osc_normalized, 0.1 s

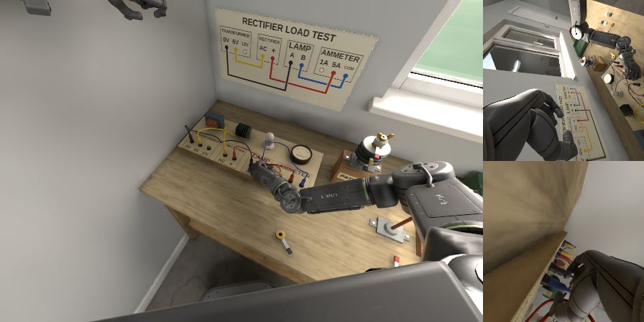R 533 -147 65, 93 -22 -29, 25 97 8, 14, tips 14 21 91, 14 58 91, 6 37 62, -8 34 55, -18 33 50. L 604 97 520, 57 -21 -79, 22 97 -10, 13, tips 14 -21 90, 14 -58 91, 5 -36 62, -8 -34 56, -18 -33 50. Base. Camera 127 -11 672, 58 -9 -81, -15 -99 0

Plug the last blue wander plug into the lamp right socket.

[-0.131, 0.001, 0.063, -0.005, 0.044, 0.041, 0.64, 0.000, 0.000, 0.000, 0.000, 0.000, 0.000, 0.000, 0.000, 0.000, 0.000, 0.000, 0.000, 0.000, 0.000, 0.000, 0.000, 0.000, 0.000, 0.000, 0.000, 0.000, 0.66, 0.000, 0.000, 0.000, 0.000, 0.000, 0.000, 0.000, 0.000, 0.000, 0.000, 0.000, 0.000, 0.000, 0.000, 0.000, 0.000, 0.000, 0.000]
